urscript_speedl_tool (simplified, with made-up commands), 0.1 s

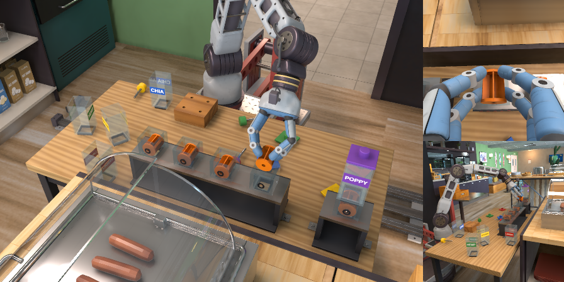R 120 658 722, -26 77 -58, -91 0 41, 15, tips 18 -17 145, 18 14 145, -18 18 147, -18 -19 147. Base. Camera 865, -1 65 76, 100 1 0

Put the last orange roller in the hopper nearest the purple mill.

speedl(in_tool([0.000, -0.003, 0.004, 0.00, 0.00, 0.00]), a=5)
rq_move(255)
set_thumb([0.000, 0.099, -0.060])
set_index([0.000, -0.127, -0.100])
set_middle([0.000, -0.121, -0.100])
set_ring([0.000, 0.120, -0.099])
set_base([0.000, 0.000, 0.00])
